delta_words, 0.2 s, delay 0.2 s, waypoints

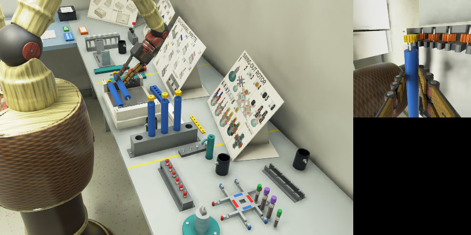R -229 754 1322, -61 68 -40, 64 72 26, 26. Base. Camera 886, 2 59 81, 100 -3 0

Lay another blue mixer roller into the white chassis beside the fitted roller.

R down 3 away 1 tipaway 0 close 10 B500499500
